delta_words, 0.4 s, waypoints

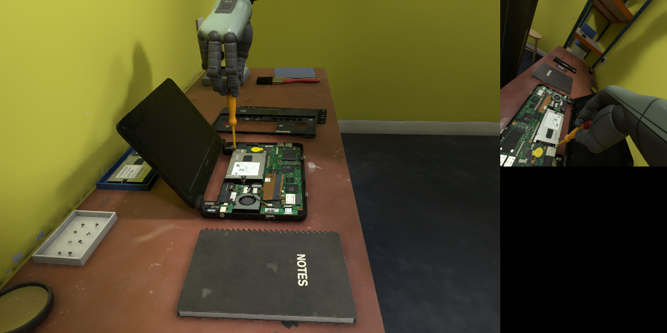R -43 198 678, -5 100 -7, -39 -8 -92, 3, tips 20 45 148, 31 66 149, 7 69 149, -14 52 67. Camera 359, -2 49 87, 100 4 0

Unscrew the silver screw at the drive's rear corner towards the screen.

R up 4 tipaway 0 close 3t501516494i497491497m500492496r500500500
